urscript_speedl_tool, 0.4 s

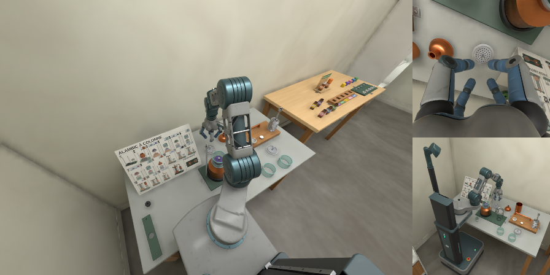R 30 686 624, 0 100 -1, -99 0 -11, 46, tips 0 -33 157, 32 0 157, 0 32 157, -32 0 158. Base. Camera 837, 0 75 67, 100 0 0

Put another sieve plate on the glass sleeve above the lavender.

speedl(in_tool([0.005, 0.012, 0.134, 0.00, 0.00, 0.78]), a=5)
rq_move(181)
set_thumb([0.000, 0.000, 0.000])
set_index([0.000, 0.000, 0.000])
set_middle([0.000, 0.000, 0.000])
set_ring([0.000, 0.000, 0.000])
set_base([0.000, 0.000, 0.000])
